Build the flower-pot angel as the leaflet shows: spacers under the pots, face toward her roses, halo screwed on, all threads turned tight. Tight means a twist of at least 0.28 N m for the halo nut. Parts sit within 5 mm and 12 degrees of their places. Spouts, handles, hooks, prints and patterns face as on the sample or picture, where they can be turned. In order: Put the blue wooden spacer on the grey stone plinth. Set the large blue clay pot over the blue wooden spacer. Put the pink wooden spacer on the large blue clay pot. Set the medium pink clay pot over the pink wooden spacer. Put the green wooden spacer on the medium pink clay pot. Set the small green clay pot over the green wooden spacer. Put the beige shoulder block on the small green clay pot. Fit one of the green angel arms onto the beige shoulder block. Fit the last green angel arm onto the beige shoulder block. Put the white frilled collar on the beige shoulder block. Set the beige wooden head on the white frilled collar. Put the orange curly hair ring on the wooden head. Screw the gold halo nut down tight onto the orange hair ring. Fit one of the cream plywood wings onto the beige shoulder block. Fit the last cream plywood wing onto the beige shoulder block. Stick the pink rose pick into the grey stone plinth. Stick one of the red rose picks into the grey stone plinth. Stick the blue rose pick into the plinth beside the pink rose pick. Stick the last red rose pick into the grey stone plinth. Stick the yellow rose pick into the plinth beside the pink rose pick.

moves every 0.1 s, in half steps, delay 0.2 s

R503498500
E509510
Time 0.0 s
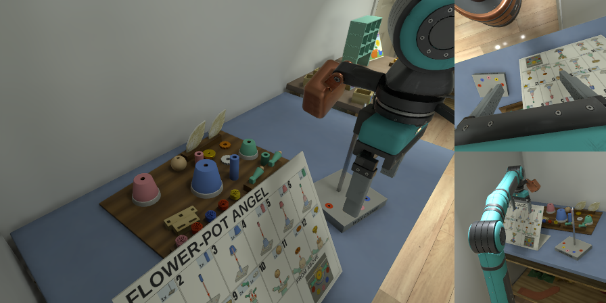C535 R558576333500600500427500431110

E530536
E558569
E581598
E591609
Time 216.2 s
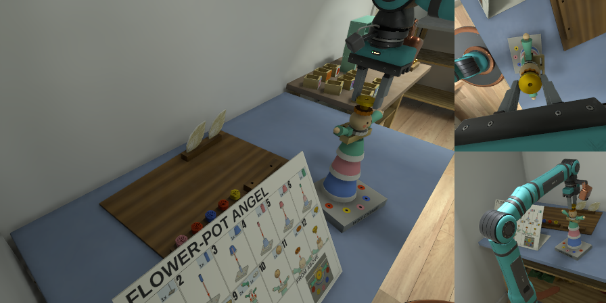C535 R583574403500600501450499586041

hold
R501520498500504500500
hold
hold
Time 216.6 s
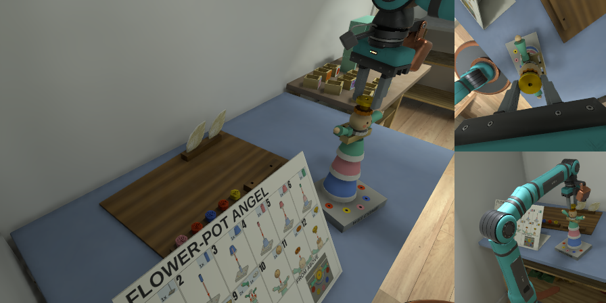C535 R583574403500600501455499589041

R501520498500518500500
R501520498500538500500
R501520498500564500500
R501520498500580500500
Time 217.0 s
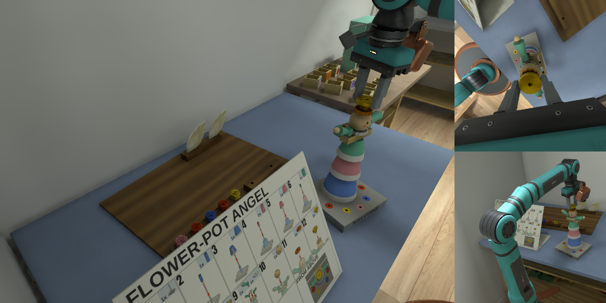C535 R583574403500600501463499593041

R501520498500578500500
R500520498500566500500
R500520498500542500500
hold
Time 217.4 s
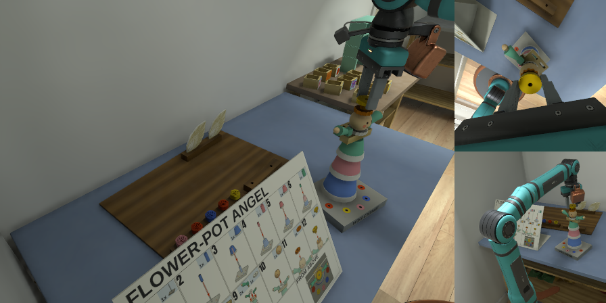C535 R583574403500600501506499600041

hold
hold
R500520498500516500500
R500520498500530500500
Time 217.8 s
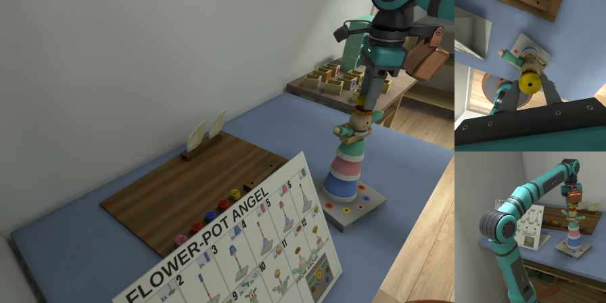C535 R583574403500600500515500599041

R500520498500540500500
R500520498500540500500
R500520500500530500500
hold
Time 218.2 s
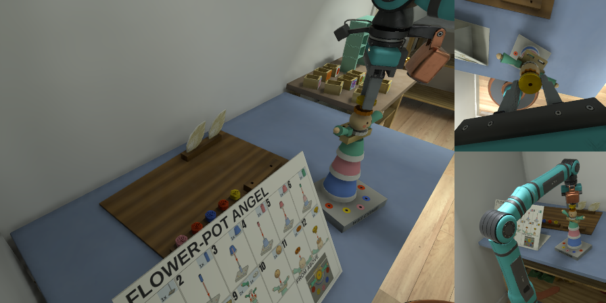C535 R583574403500600500532500595041

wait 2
R499510498500500500500
R499502498
R499502498500498500500
R499500498500498500510
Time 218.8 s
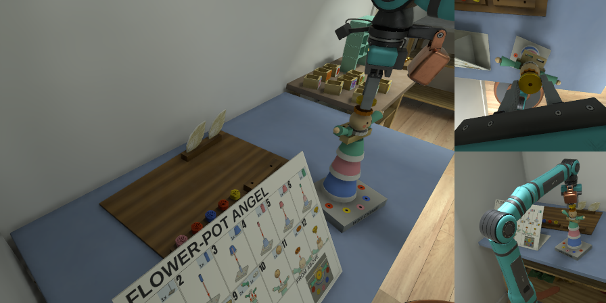C535 R583574403500600500538500592041

R500500500500498500509
hold
hold
R503494497
R501480497
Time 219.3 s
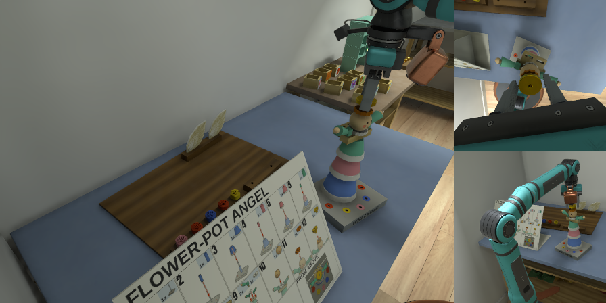C535 R583575403500600500538500593050

R501460497500500500469
R497438499
R487420501501498502500
R458432513501486502500
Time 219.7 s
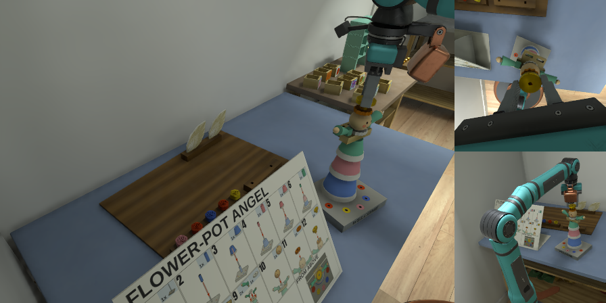C535 R582572404501600500538500593041

R426454530500474500500
R399496545500464500500
R392520550500460500500
R395536548501460502500
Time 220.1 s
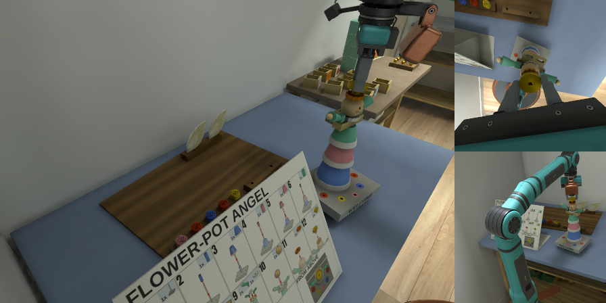C535 R569567409501600500522500597041

R397540547498460502500
R397540547498460502500
R395552548498458500500
R389570550496456500500
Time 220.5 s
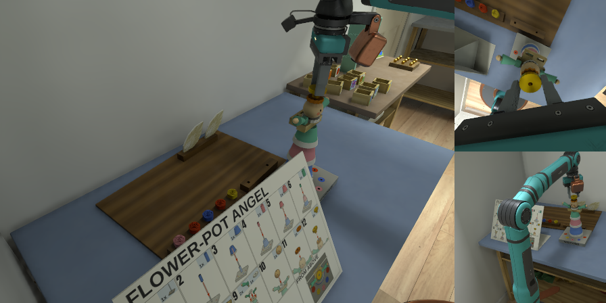C535 R554572417501600502502498600041

R383590554498456500500
R379624556498458502500
R380608555500460502500
R498484501500500500500
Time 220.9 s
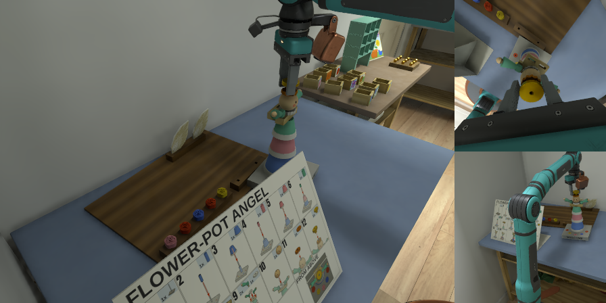C535 R535580424503600499476502597020

hold
hold
R505490495
hold
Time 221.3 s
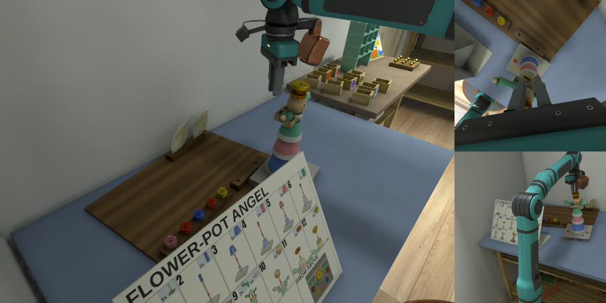C535 R535577424502600499475501597019

R502514499
R502502499
R502482499
R505452497500496500500
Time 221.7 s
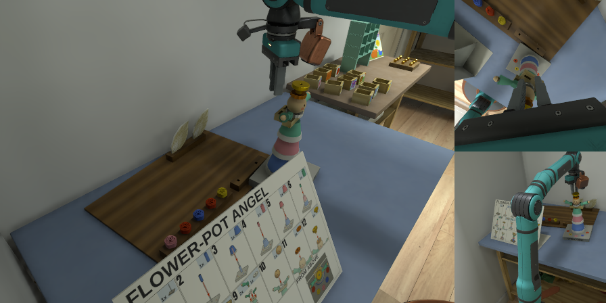C535 R535578424502600499476501597019

R507440498500490500539
R511448497502480500500
R518466495504468501500
R525482493503460503500
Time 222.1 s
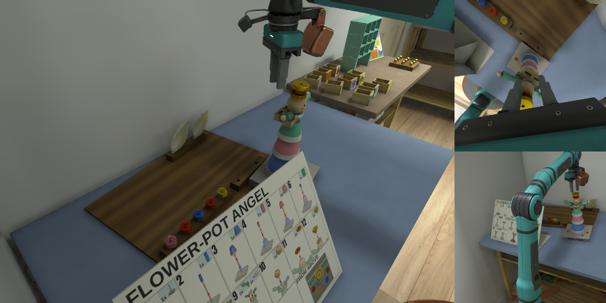C535 R536569424502600500468501595058

R531490492503456503500
R533492495503456503500
R535494494504456502500
R536494492505456503500
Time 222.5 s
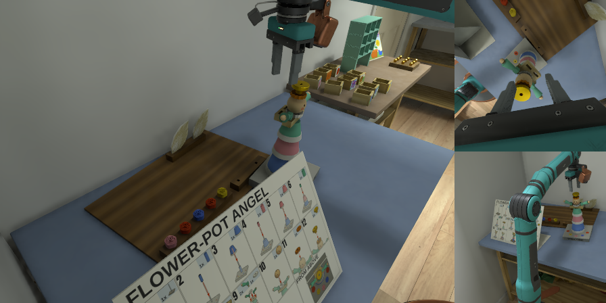C535 R541568423500600502447498585058

R535498488503454502500
R533500488503456503500
R527500489503462503500
R520502492503470503500
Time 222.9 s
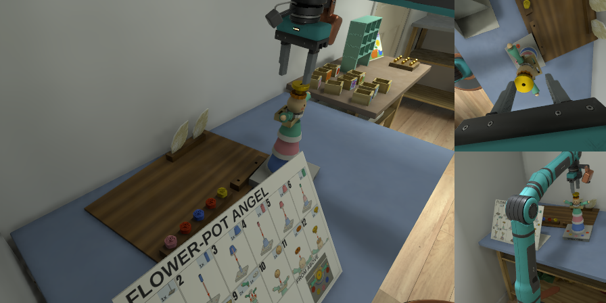C535 R546567422497600503426496567058

R515500493503476503500
R511500494501484502500
hold
hold
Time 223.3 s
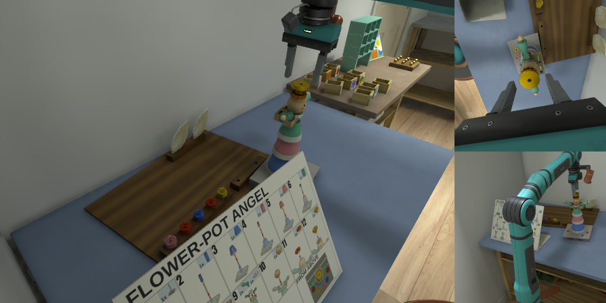C535 R549568421495600504416494554058

hold
R502512499
R502526499498502501500
R502532499
R502528499
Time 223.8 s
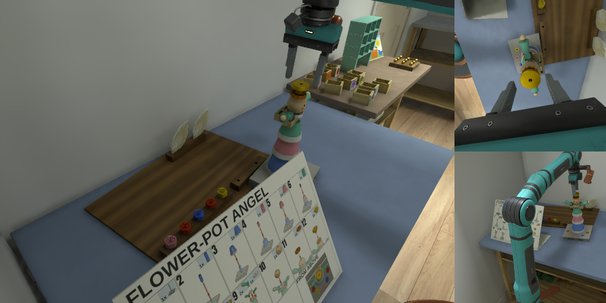C535 R549569421495600504416494554058

R502516499
hold
R502500499
hold
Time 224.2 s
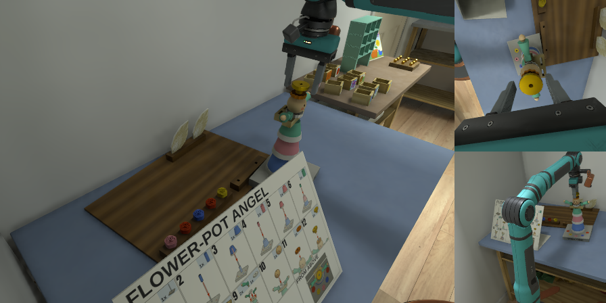C535 R549574421495600503416494554058

R502498499500500500460
R502498499500500500460
R502498499500500500460
R502498499500500500490
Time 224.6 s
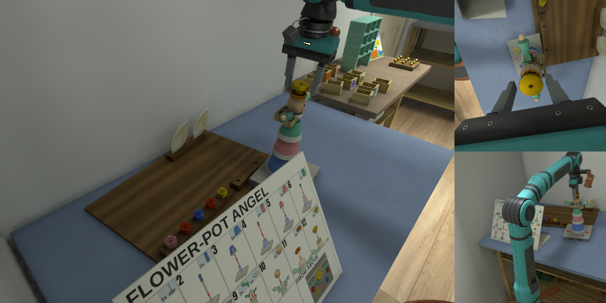C535 R549574421495600503416494554041

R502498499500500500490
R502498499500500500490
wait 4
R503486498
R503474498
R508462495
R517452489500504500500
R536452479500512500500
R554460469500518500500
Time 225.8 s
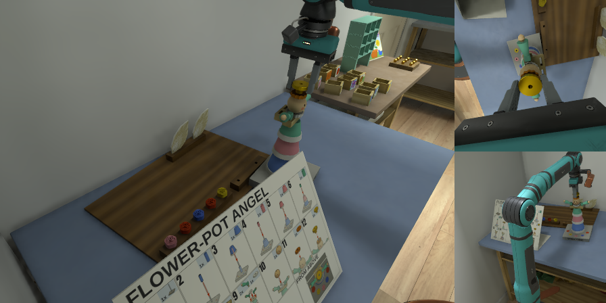C535 R550572421495600503417495555041

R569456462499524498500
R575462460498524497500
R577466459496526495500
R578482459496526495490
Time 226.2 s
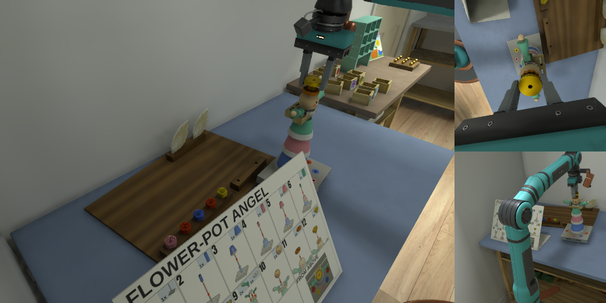C535 R559569416496600503423495564041

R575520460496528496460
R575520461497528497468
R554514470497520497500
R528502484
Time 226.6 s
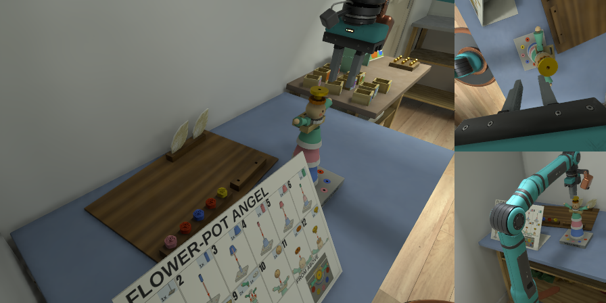C535 R572567409498600501435498576011

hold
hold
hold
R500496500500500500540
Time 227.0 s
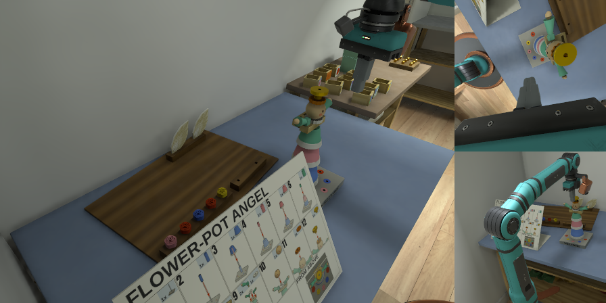C535 R577568406499600500440499580000

R489494504500500500540
R476492515500500500540
R458492526500500500535
R444492535
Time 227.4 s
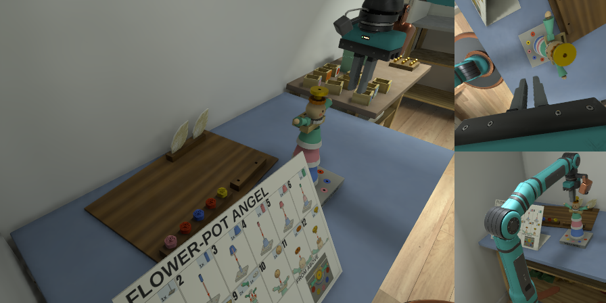C535 R576568407499600500440499580034

R437498538
R438500533500498500500
R449504524
R462502517
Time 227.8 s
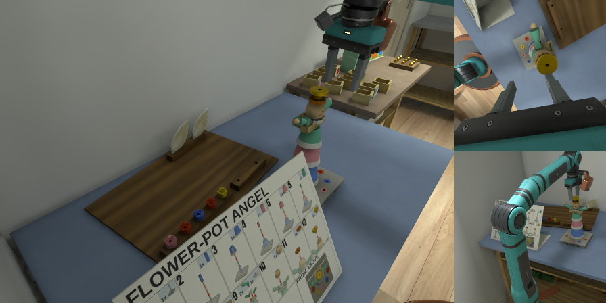C535 R565567414500600500440500580058

R478502509500500500500
hold
hold
hold
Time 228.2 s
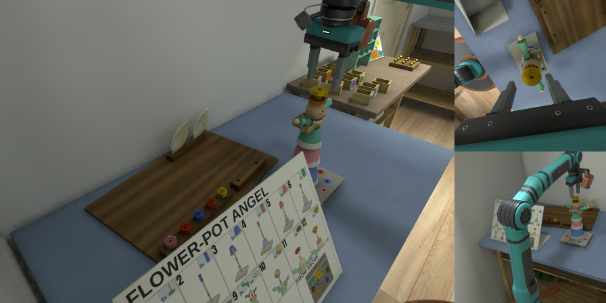C535 R560568416500600500439500579058

R501512498
R501526498
R501532498
R501528498
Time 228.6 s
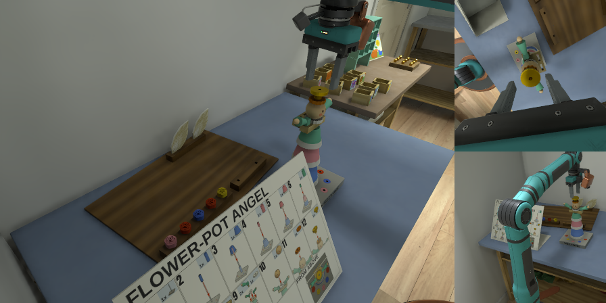C535 R560569416500600500439500579058

hold
R501508498
hold
R501498498500500500460
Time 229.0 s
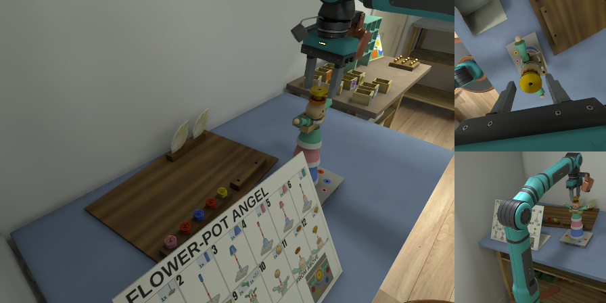C535 R560574416500600500439500579058

R501498498500500500460
R501498498500500500460
R502498497500500500490
R502498497500500500490
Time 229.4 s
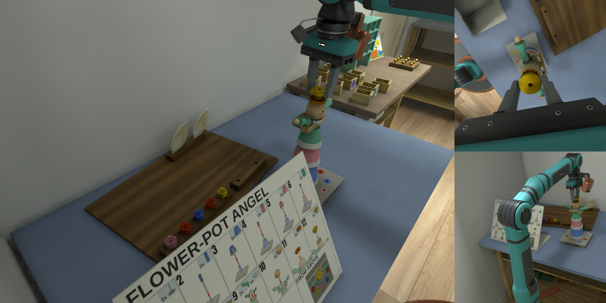C535 R560574416500600500439500579041

R502498497500500500490
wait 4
R502504497
R502510497
R502514497500508500500
R502518497500516500500
R502518497500522500500
R502518497500524500500
R502518497498518499500
hold
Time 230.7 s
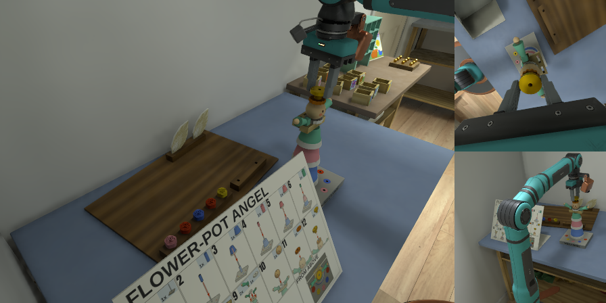C535 R560574416500600500445499584041

hold
hold
R504508498498502499500
R504500498498500499500
R504498498
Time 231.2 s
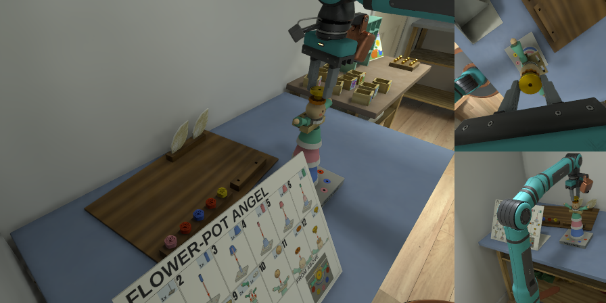C535 R560574416500600500450499586041

R504498498498500499515
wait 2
R501498498500500500500
R501494498
R501480498
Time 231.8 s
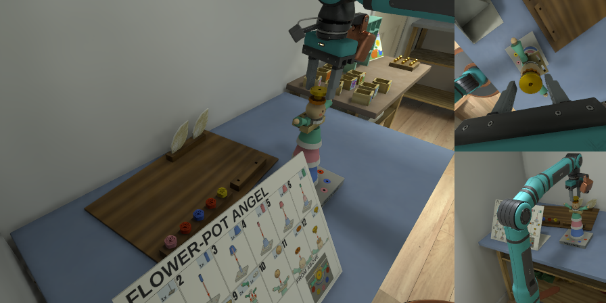C535 R560574416500600500450500586056

R501460498
R498436496
R490428494501498498500
R458458492503492495500
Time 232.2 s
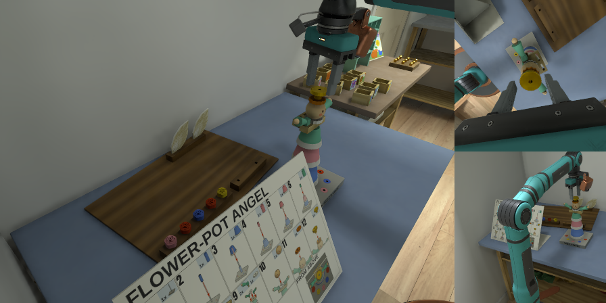C535 R560567416500600500450500586056

R424504491504486493500
R400546491505482491500
R394564492507482493500
R399574492507482493500
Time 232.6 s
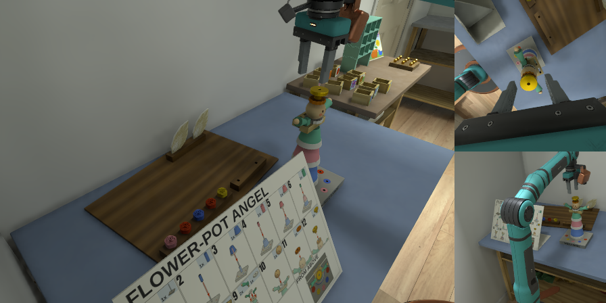C535 R547568415504600503443500582056

R405582496507482493500
R414592497506482492500
R424600498506482492500
R438608499508482494500
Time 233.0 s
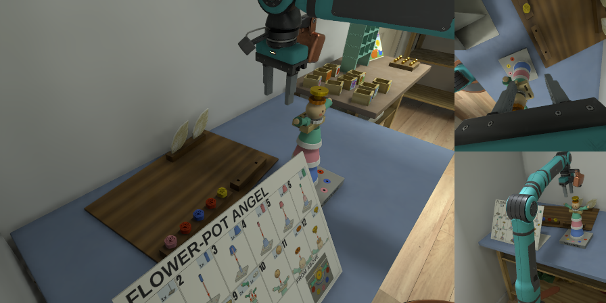C535 R532581414508599507435500576056

R449614500508482494500
R460620501508482494500
R469622503509484494500
R476624504509484495500
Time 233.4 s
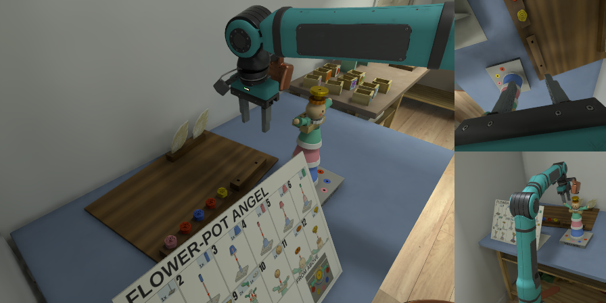C535 R521604414512598514426500568056

R483622502506486495500
R487616503506486495500
R490602503506488495500
R492578503506490498500
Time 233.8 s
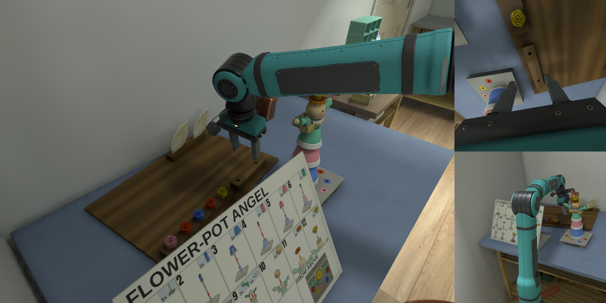C535 R517625415515597519421500561056

R496556501503494498500
R498530501502496499500
hold
hold
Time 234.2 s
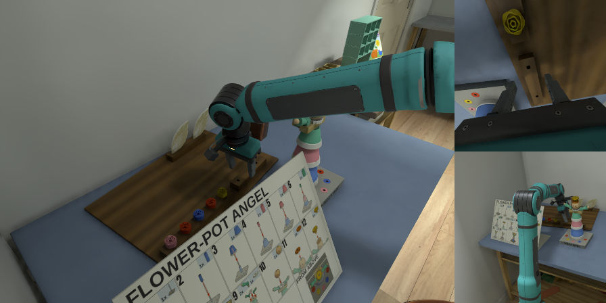C535 R516635415516596521418501558056

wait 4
R501496502
hold
hold
hold
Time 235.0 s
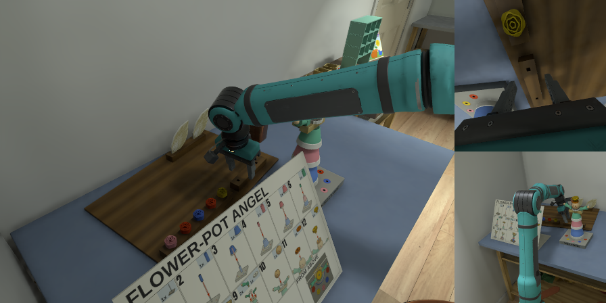C535 R516635415515596521418500557056

R502508499
R502520499
R502532499
R502534499
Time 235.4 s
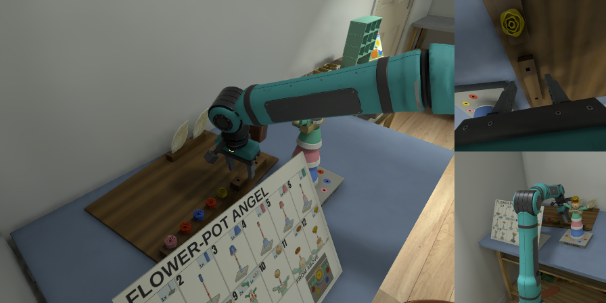C535 R516637416515597521418500557056

R502530499
R502522499
R503512500
hold
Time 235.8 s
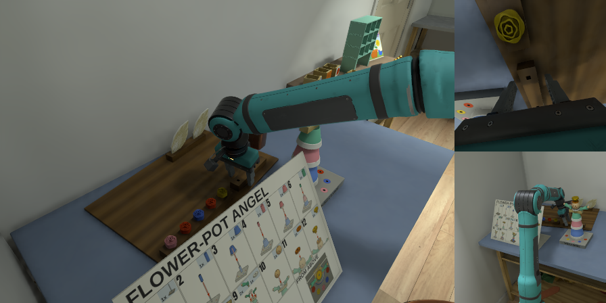C535 R516643415515597521418500557056

hold
R502496499501500502460
R502496499501500502460
R502498499500500500460
